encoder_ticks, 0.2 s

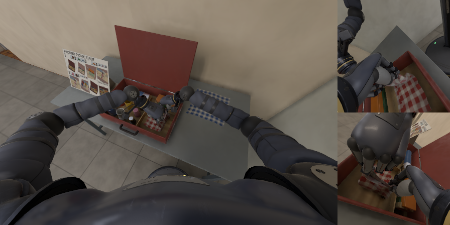R joints 43 26 -63 91 58 -54 -7, 509 -3 122, -6 6 -100, 50 86 2, 0, tips 14 40 125, 25 48 125, 6 50 126, -10 43 56, -22 42 51. L joints 57 36 -80 96 98 -59 -71, 430 42 146, 7 -10 -99, 44 89 -6, 0, tips 14 -41 124, 25 -48 125, 6 -42 123, -10 -43 56, -22 -42 51. Torso joints 830. Base. Head -3 58. Camera 119 -4 727, 53 -3 -85, -5 -100 0
2540,2343,1331,3080,2708,1429,1966,0,14,40,125,25,48,125,6,50,126,-10,43,56,-22,42,51,2691,2460,1143,3144,3160,1376,1241,0,14,-41,124,25,-48,125,6,-42,123,-10,-43,56,-22,-42,51,830,0,0,2048,2014,2709

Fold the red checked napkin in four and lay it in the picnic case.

2542,2320,1324,3053,2698,1433,1965,0,20,77,105,18,31,117,4,30,114,-10,42,56,-21,41,52,2682,2469,1146,3128,3165,1374,1212,0,19,-73,106,18,-32,116,4,-31,115,-10,-42,56,-21,-41,51,830,0,0,2048,2014,2707
